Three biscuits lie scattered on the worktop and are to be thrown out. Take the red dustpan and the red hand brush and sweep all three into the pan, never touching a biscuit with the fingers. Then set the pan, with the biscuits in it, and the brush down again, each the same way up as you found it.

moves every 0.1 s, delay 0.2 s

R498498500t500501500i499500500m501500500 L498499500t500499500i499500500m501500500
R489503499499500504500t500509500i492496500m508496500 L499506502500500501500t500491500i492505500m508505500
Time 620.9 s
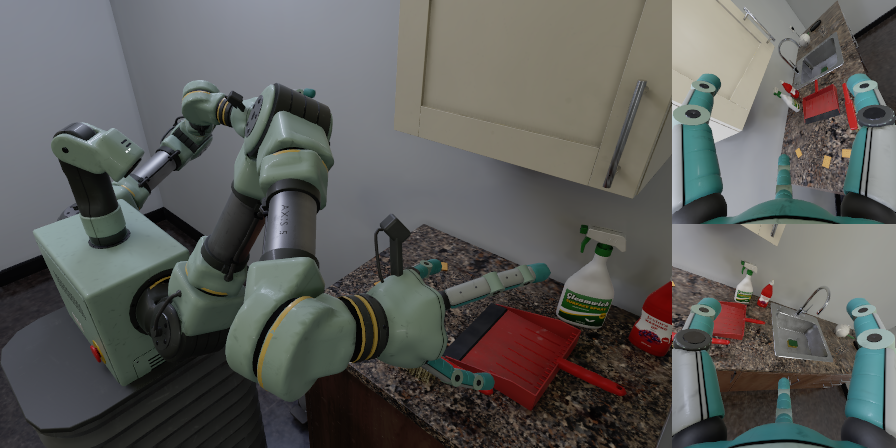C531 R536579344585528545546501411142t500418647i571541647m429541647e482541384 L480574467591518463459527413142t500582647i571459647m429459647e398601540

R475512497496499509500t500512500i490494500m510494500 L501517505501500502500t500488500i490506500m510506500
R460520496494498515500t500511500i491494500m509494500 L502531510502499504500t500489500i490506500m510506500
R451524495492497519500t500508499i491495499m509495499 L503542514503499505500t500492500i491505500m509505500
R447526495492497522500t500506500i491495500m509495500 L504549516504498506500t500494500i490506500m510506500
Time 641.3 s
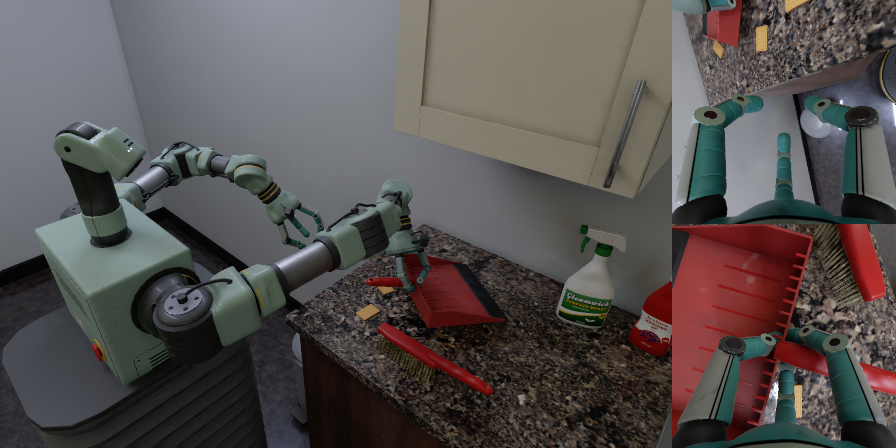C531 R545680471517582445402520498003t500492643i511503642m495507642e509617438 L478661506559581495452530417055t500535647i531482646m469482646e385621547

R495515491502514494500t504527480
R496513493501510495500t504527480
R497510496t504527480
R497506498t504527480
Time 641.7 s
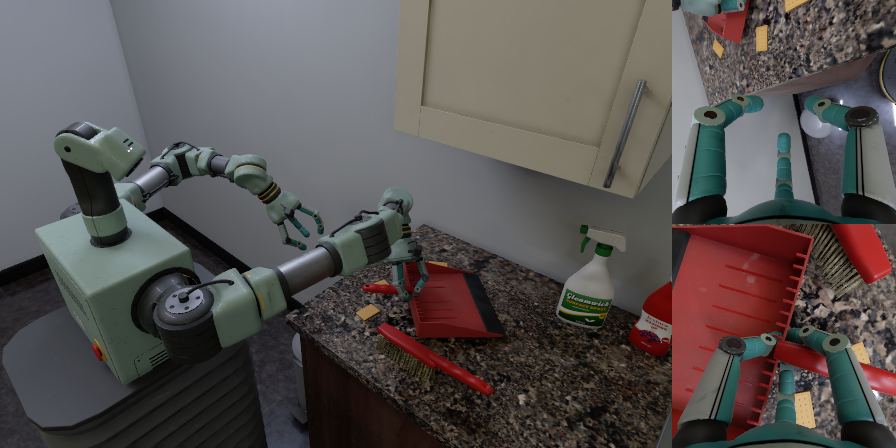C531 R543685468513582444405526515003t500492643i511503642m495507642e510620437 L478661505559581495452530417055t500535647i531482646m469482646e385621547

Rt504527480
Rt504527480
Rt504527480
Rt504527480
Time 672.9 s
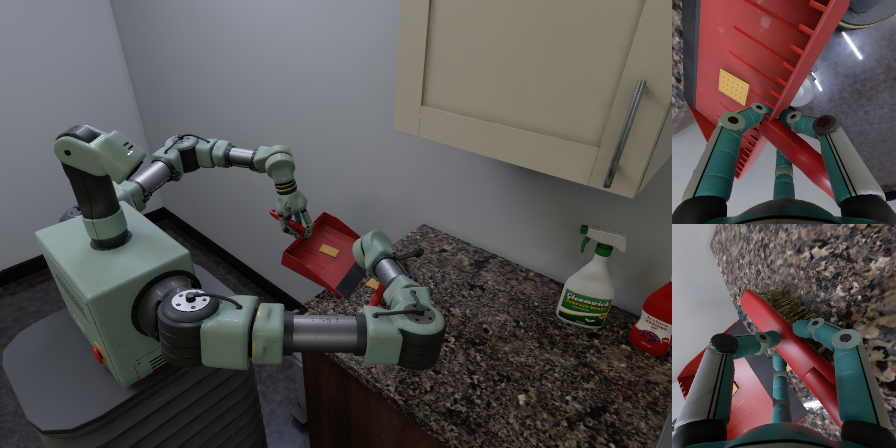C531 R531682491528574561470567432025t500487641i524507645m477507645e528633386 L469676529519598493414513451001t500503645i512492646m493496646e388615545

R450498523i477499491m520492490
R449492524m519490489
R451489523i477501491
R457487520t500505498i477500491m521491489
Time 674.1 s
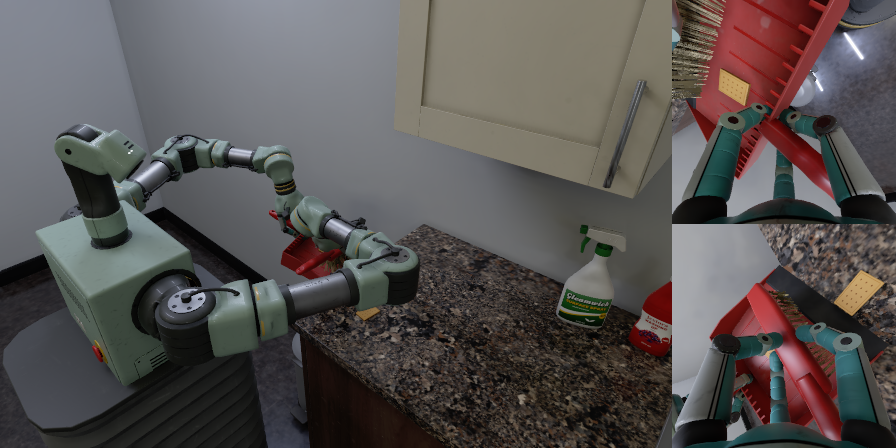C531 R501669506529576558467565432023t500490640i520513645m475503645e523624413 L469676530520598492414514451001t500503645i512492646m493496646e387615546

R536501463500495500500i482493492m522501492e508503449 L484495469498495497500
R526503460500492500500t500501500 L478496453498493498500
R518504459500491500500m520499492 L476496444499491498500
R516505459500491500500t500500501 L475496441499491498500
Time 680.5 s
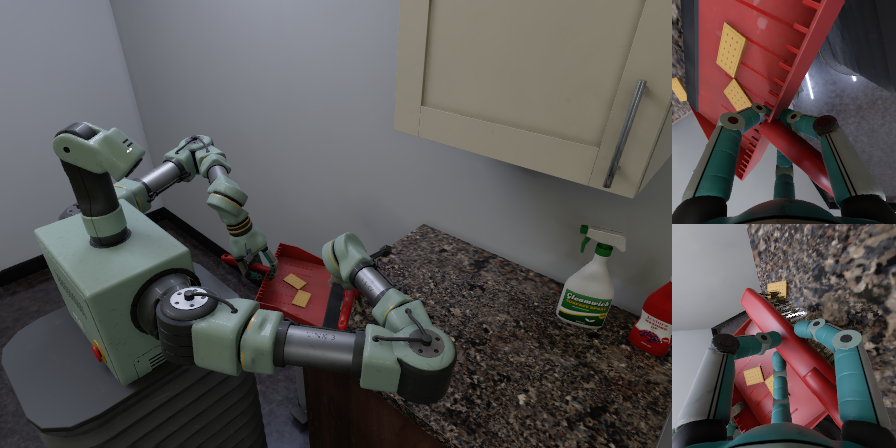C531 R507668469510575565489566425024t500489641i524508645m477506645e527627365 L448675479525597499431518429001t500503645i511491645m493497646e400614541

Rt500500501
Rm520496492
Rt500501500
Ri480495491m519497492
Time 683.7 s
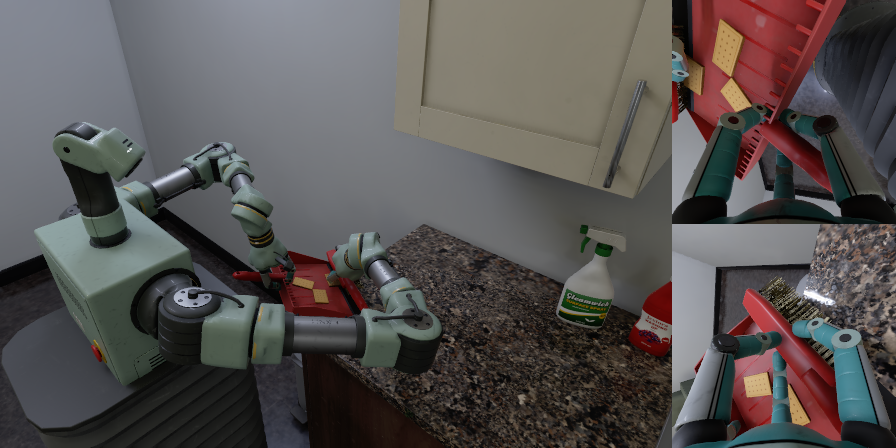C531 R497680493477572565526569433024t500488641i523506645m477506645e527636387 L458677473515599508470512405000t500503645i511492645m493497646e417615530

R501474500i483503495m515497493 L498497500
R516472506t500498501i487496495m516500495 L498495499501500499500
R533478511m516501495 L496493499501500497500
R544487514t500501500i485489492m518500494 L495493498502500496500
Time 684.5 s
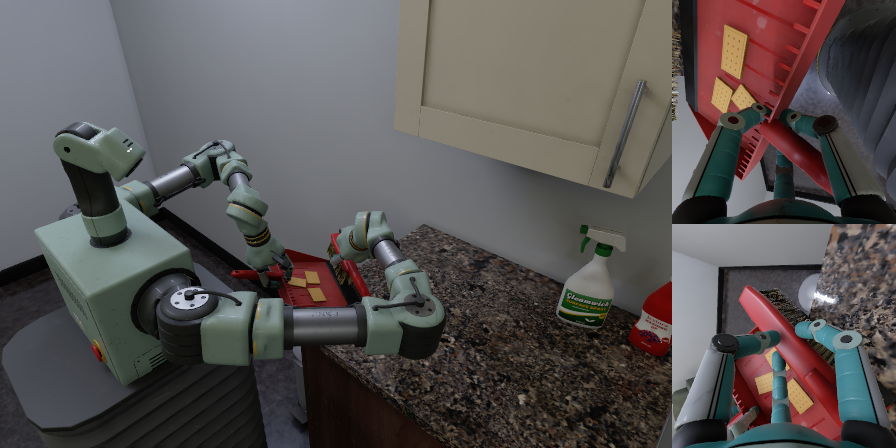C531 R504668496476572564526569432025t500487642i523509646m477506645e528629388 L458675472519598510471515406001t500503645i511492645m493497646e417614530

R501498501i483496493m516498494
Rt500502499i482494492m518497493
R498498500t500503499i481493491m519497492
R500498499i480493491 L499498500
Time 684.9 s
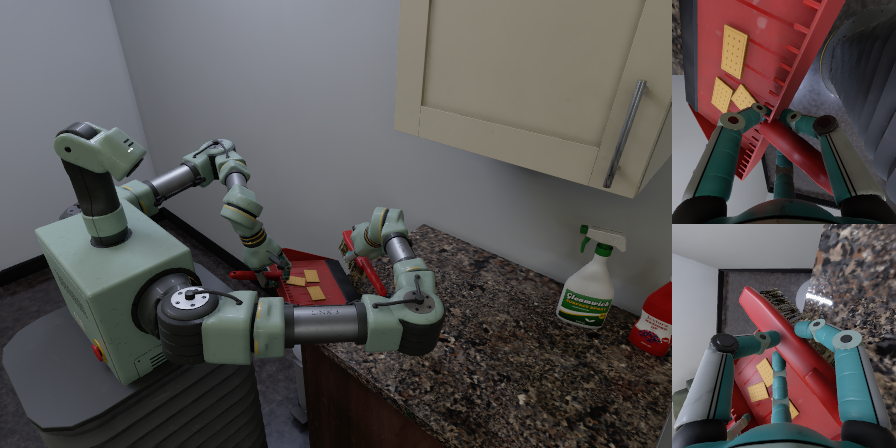C531 R511668498476572565526569432025t500487642i523509646m477506645e528629389 L457675472522597511471517406001t500503645i511492645m493497646e417613530

R509499495500502500500 L506500500500502498500
R522501490500504500500t500501500i481494492 L515502499501504497500e504508497
R536503484499507500500t500499500i482495492m518497493 L525505498501506496500e506510496
R546504480499508500500i483496493m516498494 L531506497501508495500
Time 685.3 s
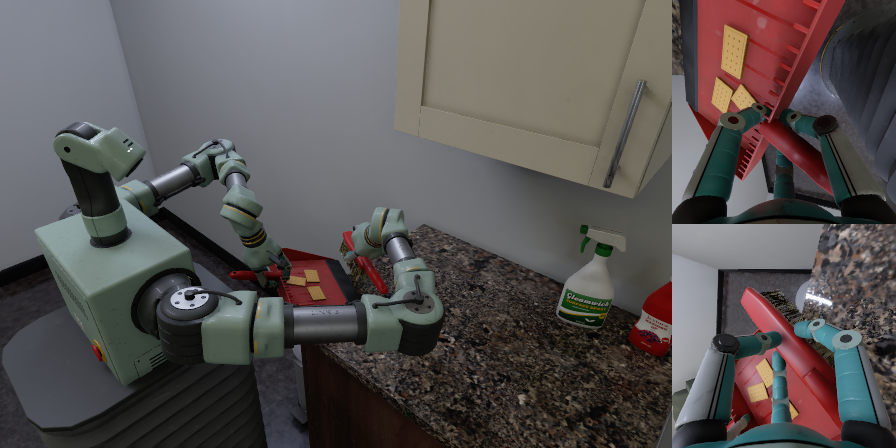C531 R513668497477572565525569432024t500488641i523508645m477506645e528629388 L458675472523597510470517406001t500503645i511492645m493497646e417614530

R552504478499509499500 L535507498501509494500
R553504477499510499500 L536507498501509494500
R553504477499510499500t500501500i481495492m519497493 L536507498501509494500
R553504477499510500500t500502500i480494491m519497492 L535507498501509493500m533522466
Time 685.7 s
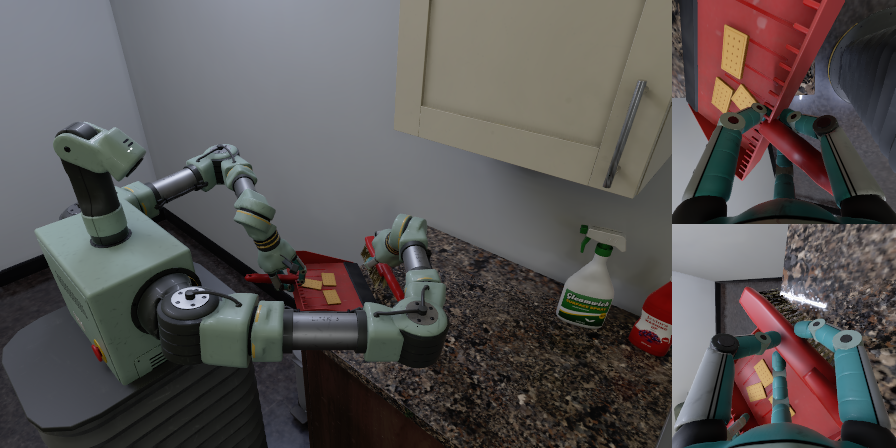C531 R528670492482573566519568430024t500488641i523509645m477506645e528629383 L469677472527596509463519409001t500503645i511492645m493497646e420616528

R553504478499510500500m520497492 L535507498501510493500
R553504478499510499500i480495491m519497492 L536507498501510493500
R553504477499510499500t500499500i481496492m518498493 L536506498501509494500
R553504477499510499500i483497493m516498494 L536506498500509494500
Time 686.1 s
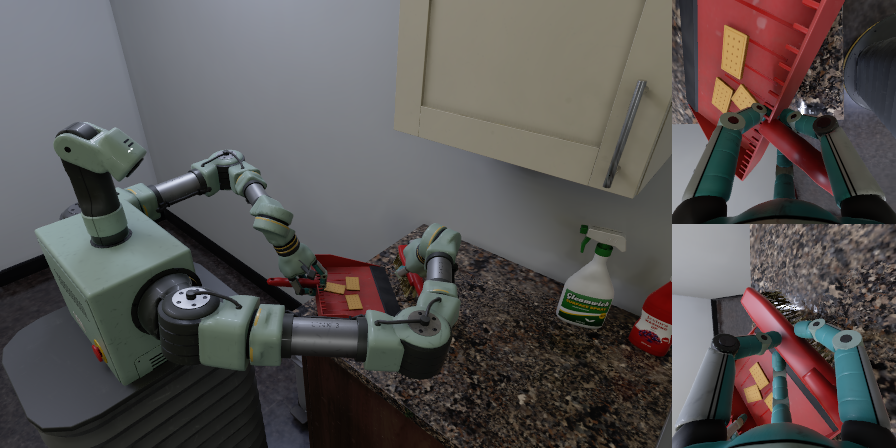C531 R548673484490574567510568427024t500488641i523508645m477506645e528630378 L482681471535594507454523414001t500503645i511492645m493497646e423619525

R553504477499510500500t500498500m515499494 L536507497500509494500
R550505479499510499500t500498501m516499494 L534508498501509493500
R536509484499507499500t500501500i483495493m517498494 L525513498501507494500e506519492
R520514491499504499500t500503499i481493491m519496492 L513517499i466524467e503523494
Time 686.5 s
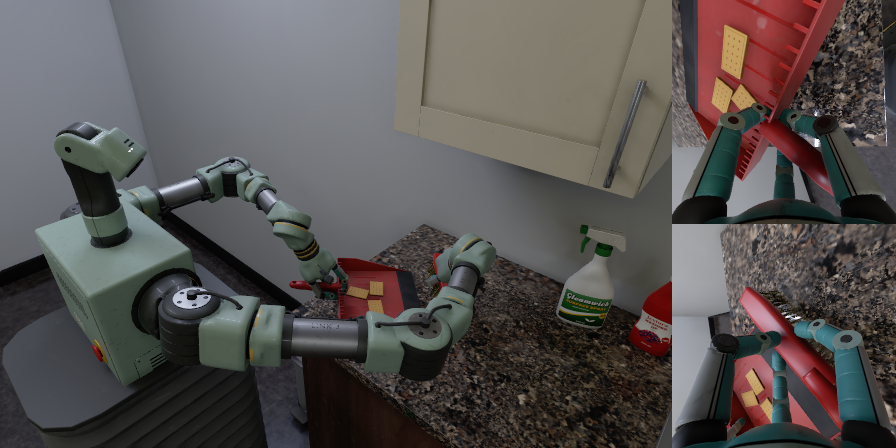C531 R571676475500575567500567425025t500487641i523509645m477506645e528630380 L498684470541591502445527421001t500503645i511492645m493497646e428624521

R506514497 L504516500500502498500e501518497
R500510499t500501499m519497492 L500510500e500514498
R498504499i482495492m518497493 L498505500e500507499
Rt500499500i482496493m517498493
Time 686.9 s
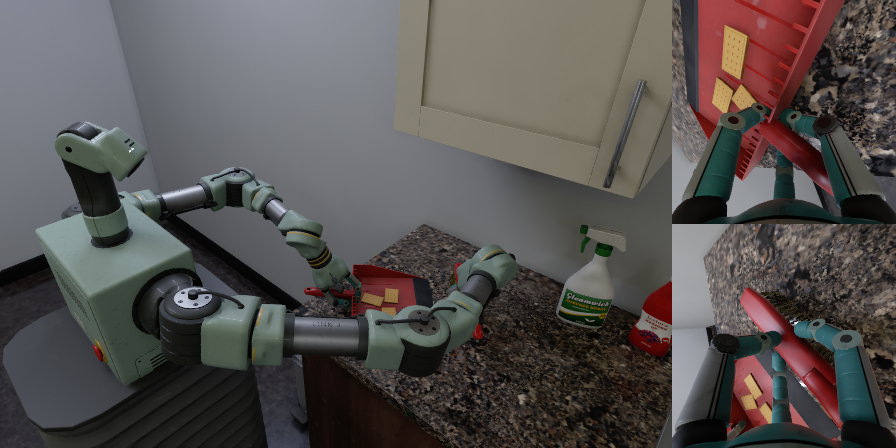C531 R579680472503575566497566425024t500488641i523508645m477506645e528632382 L504690470544590501442529424001t500503645i511492645m493497646e428629519

hold
Rt500501500i482495492m518497493
Rt500502499i480494491m519496492
R498499500i481493491m518494492 Lt500476482i471520475m528519474
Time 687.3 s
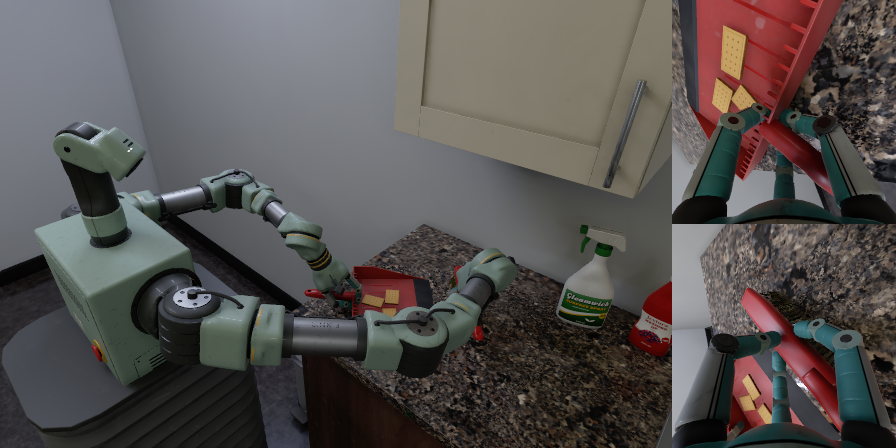C531 R579682472503575566497566425024t500488641i523508645m477506645e528633382 L504691470545589500442530424000t500503645i511491645m493497646e428630519

Rt500496501i487496494m512497495 L498501500t500490494i488509492m512508492
Rt500483505i501504500m499505500 L498499500t500501500i501500500m500500501
R498498500t500473506i512510502m488512502 Lt500502500i501499500m499499500
Rt500476504i514512502m486514502 L497498500t500503500i502499500m498499500
Ri512512501m488515501 Lt500503500i503498500m498499499
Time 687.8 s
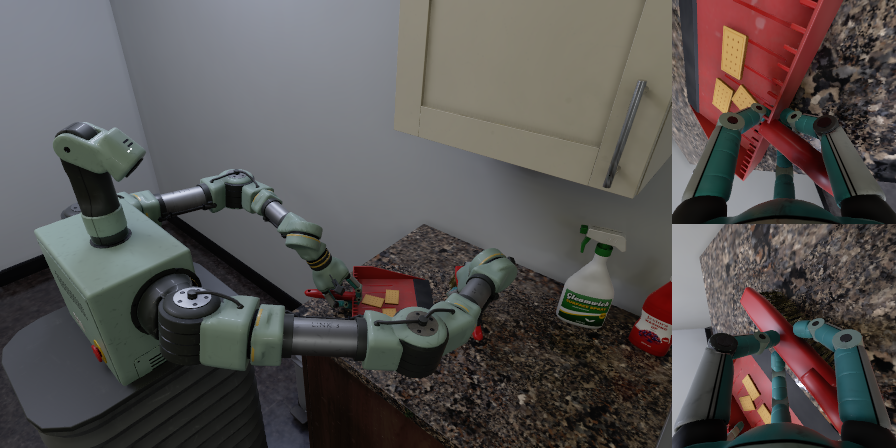C531 R579682472503575566497566425028t500483642i524507645m476505645e528633382 L504691470545589500442530424003t500504645i512491646m492496646e428630519

Ri505506500m495508500 Lt500514500i511495500m491494499
Rt500498500m499503500 Lt500522501i521490500m484490500
Ri499500500 Lt500525500i520491500m481488500
Lt500517501i511495501m486491501
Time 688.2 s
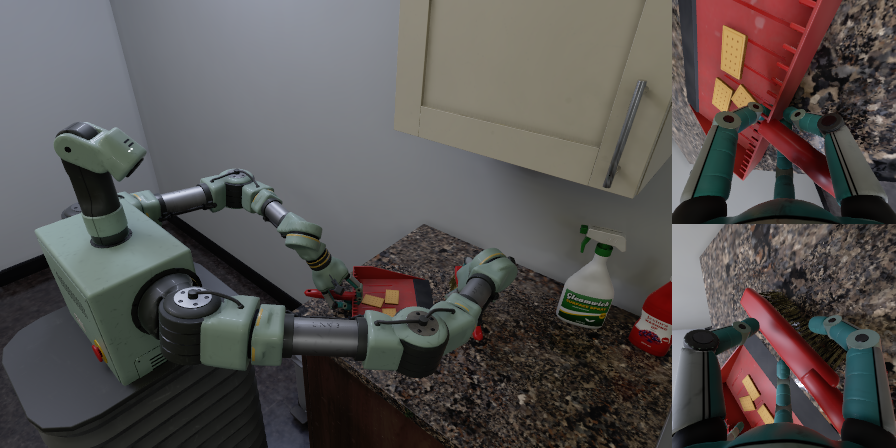C531 R579682472503575566497566425066t500460646i536520647m464521646e528633382 L504691470545589500442530424012t500510646i516488646m489494646e428630520

Lt500509500i502499500
Li497502500
hold
hold
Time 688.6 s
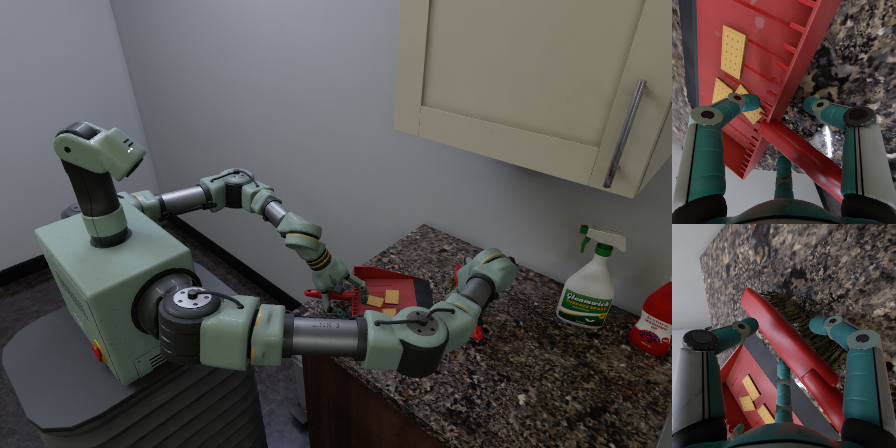C531 R579682472503575566497566425066t500459647i536520647m464521646e528633382 L504691470545589501442530424054t500534647i533481647m471483647e428630520

hold
hold
Lt500501500
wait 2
Lt500501501
hold
R497492497 L497494500
R497484493 L495487500
R497475488 L492477500
R497468485 L489468499
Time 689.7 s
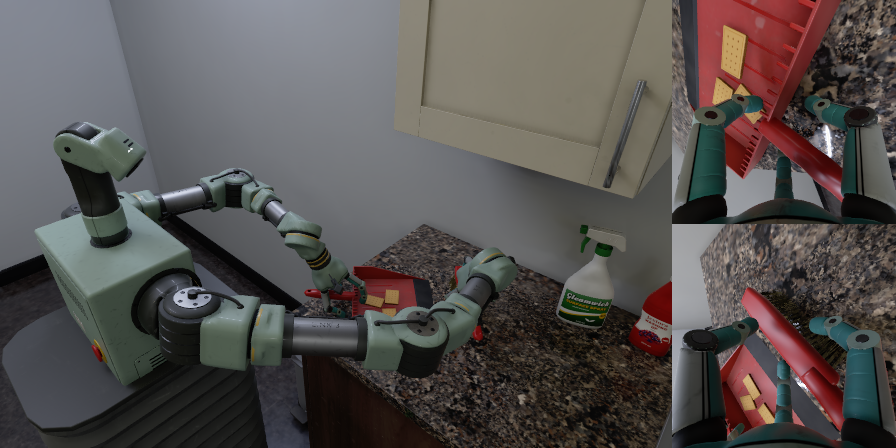C531 R579681472503575566497566425066t500459647i536520647m464521646e528633382 L504690470545589500442530424054t500535647i531482646m470483647e428630520

R496461482 L487460499t500499499
R496455479 L485454500
R496451477 L483449500500500501500
R496449476 L482446500e492466505
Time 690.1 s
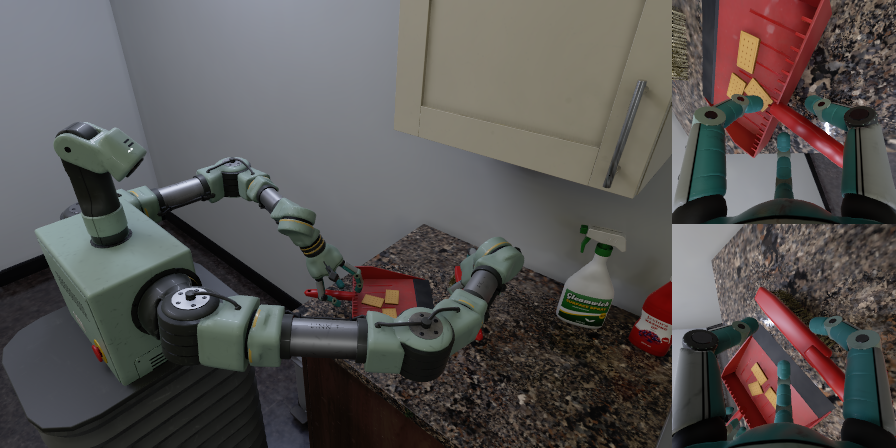C531 R579670466504575566497566425066t500459647i536520647m464521646e528628376 L500678470545589501442530424054t500535647i531482646m470483647e427623521

R496452477 L483450500e492470504
R496460481 L485458500
R497474488 L490472500
R498487495 L495486500
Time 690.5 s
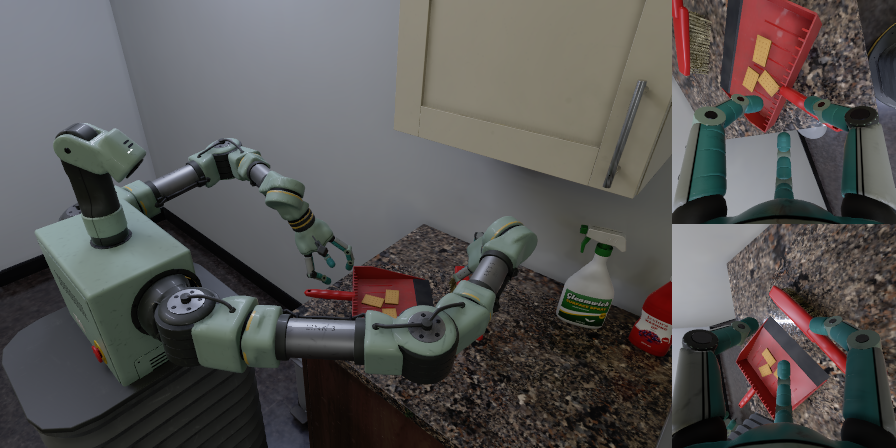C531 R578651457504575566497566425066t500459647i536520647m464521646e527618367 L494659470545589501442529424054t500535646i531482646m470483647e423608524

hold
hold
hold
hold
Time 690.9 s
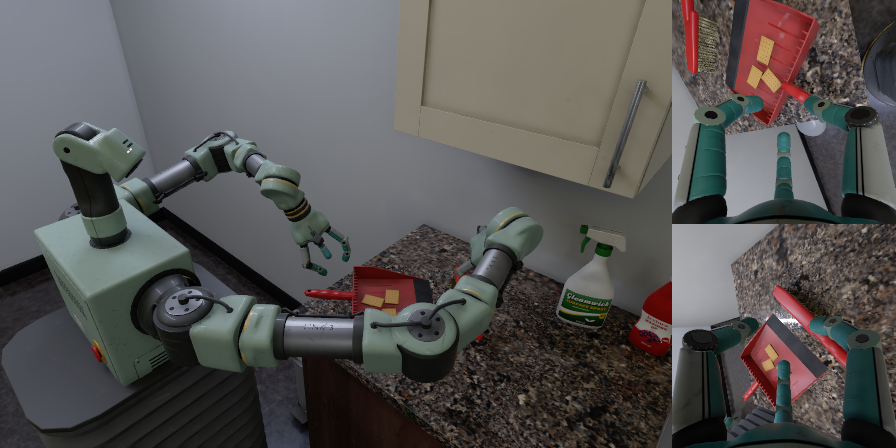C531 R578648456504575566497566425066t500459647i536520647m464521646e527617367 L493656470544590501442529424054t500535646i531482646m470483647e422605524

hold
hold
hold
hold
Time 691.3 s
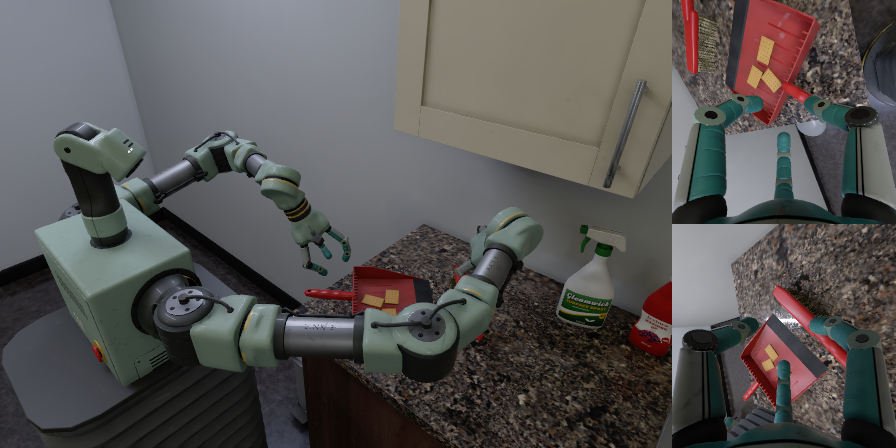C531 R578648455504575566497566425066t500459647i536520647m464521646e527617367 L493656470544590501442529424054t500535646i531482646m470483647e422605524

R498499500
hold
hold
hold
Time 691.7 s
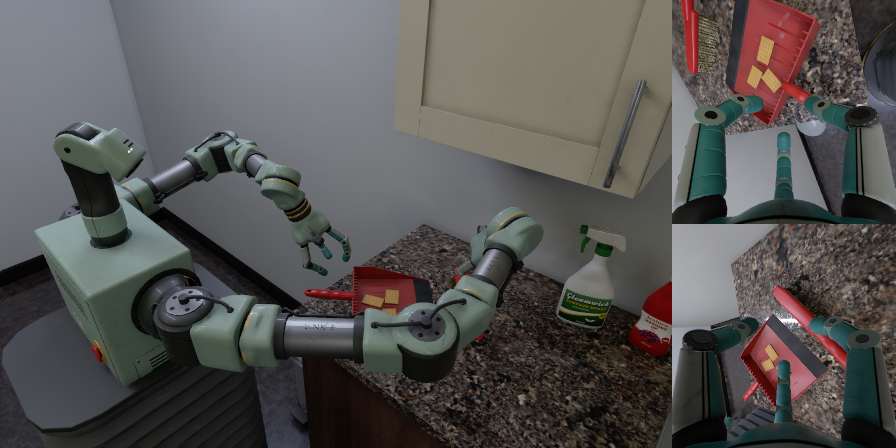C531 R578648456503575566497566425066t500459647i536520647m464521646e527617367 L493656470544590501442529424054t500535646i531482646m470483647e422605524

hold
hold
hold
hold
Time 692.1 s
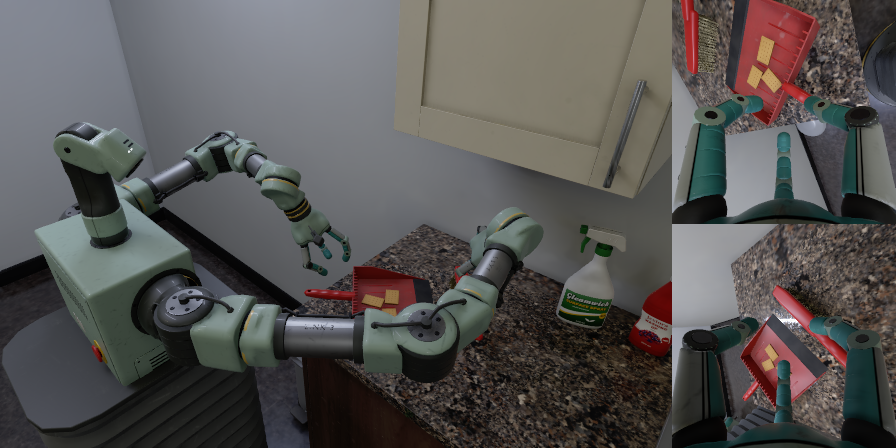C531 R578648456503575566497566425066t500459647i536520647m464521646e527617367 L493656470544590501442529424054t500535646i531482646m470483647e422605524

done
